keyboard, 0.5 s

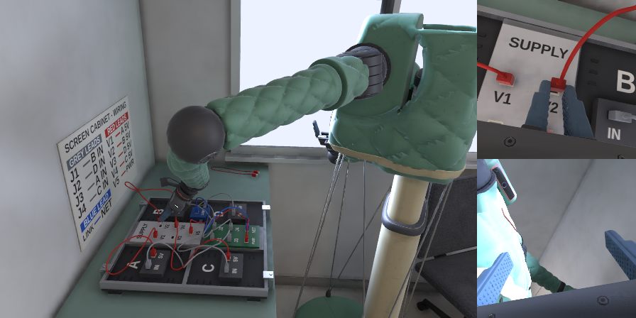R 398 486 1448, -40 -86 -32, -78 14 60, 110. L -268 710 1052, -63 78 4, 6 0 100, 16. Base. Camera 1664, 0 41 91, 100 -1 0

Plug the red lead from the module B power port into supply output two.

L> a3 f14 s1 k1 l8 x16
